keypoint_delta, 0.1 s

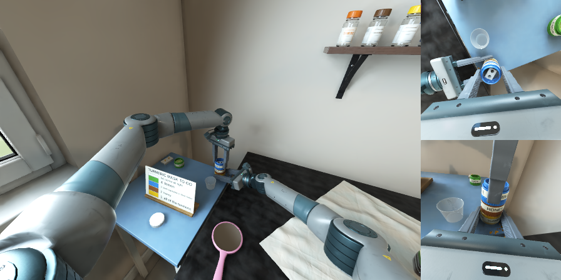R 53 600 655, -70 34 63, 67 0 74, 57. L 51 529 655, 0 100 0, -73 0 68, 57. Base. Camera 617, 0 51 86, 100 0 0

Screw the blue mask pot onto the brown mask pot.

R500500501506501503490501489 L501501501491501508508501490 B500500500
